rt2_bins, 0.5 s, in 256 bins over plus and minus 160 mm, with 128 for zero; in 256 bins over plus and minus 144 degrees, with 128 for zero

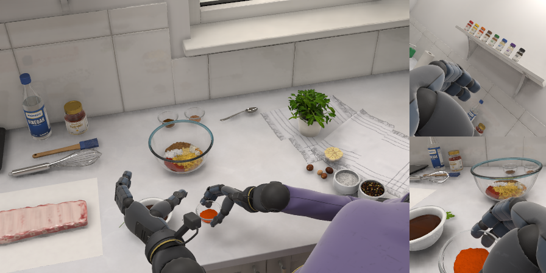R 562 -230 973, 48 54 -69, 75 -67 -1, 56, tips 16 3 106, 26 75 107, 7 75 107. L 476 66 1360, 38 -92 -14, -92 -35 -16, 83, tips 17 11 104, 26 -92 107, 7 -92 107. Camera -8 584 2063, 44 -63 -64, -83 -55 -4

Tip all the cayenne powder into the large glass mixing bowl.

0 168 81 183 128 128 121 127 129 128 128 128 128 128 128 128 128 128 128 128 128 128 128 0 128 128 128 128 128 128 128 128 128
